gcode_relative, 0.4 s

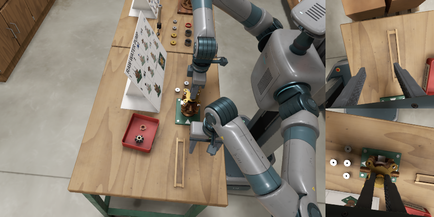R 465 121 153, 0 0 -100, 6 100 0, 21. L 451 396 171, 0 0 -100, 100 -6 0, 67. Base. Camera 633 735 944, -4 -56 -83, -100 -2 6

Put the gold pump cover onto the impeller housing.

T1 G91 G1 X-0.4 Y-0.3 Z-20.0 A0.0 B0.0 C0.0 S0.0
